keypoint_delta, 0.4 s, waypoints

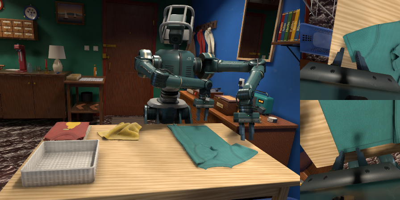R 330 372 1124, 0 100 -2, -99 -1 -17, 35. L 486 374 877, 5 95 -30, -99 0 -16, 35. Base. Camera 1229, 1 23 97, 100 -5 0

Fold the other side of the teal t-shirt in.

R518531507501499503502500502 L495534474500497496499498496 B500500500
